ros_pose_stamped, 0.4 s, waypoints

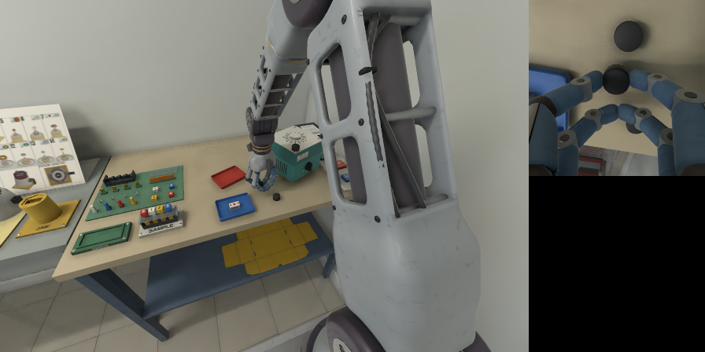R 822 -4 33, 0 0 -100, 25 -97 0, 21, tips 19 -19 146, 18 19 146, -18 6 142, -18 -5 142. Base. Head -19 39. Camera 321 162 503, 74 -26 -63, -33 -94 0
pose: {position: {x: 0.8217, y: -0.0038, z: 0.0335}, orientation: {x: -0.992, y: -0.127, z: 0.001, w: 0.000}}
gripper: {position: 0.0214}
thumb: {thumb_x: 0.0186, thumb_y: -0.0189, thumb_z: 0.1464}
index: {index_x: 0.0184, index_y: 0.0186, index_z: 0.1464}
middle: {middle_x: -0.0184, middle_y: 0.0065, middle_z: 0.1421}
ring: {ring_x: -0.0184, ring_y: -0.0046, ring_z: 0.1417}
base: {forward: 0.0000, left: 0.0000, turn_left: 0.000}
head: {pan: -0.334, tilt: 0.677}

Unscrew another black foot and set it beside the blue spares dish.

pose: {position: {x: 0.8221, y: -0.0038, z: 0.0164}, orientation: {x: -0.992, y: -0.129, z: -0.001, w: 0.000}}
gripper: {position: 0.0069}
thumb: {thumb_x: 0.0184, thumb_y: -0.0014, thumb_z: 0.1392}
index: {index_x: 0.0184, index_y: -0.0059, index_z: 0.1361}
middle: {middle_x: -0.0184, middle_y: -0.0050, middle_z: 0.1366}
ring: {ring_x: -0.0184, ring_y: 0.0063, ring_z: 0.1358}
base: {forward: 0.0000, left: -0.0004, turn_left: 0.000}
head: {pan: -0.341, tilt: 0.675}
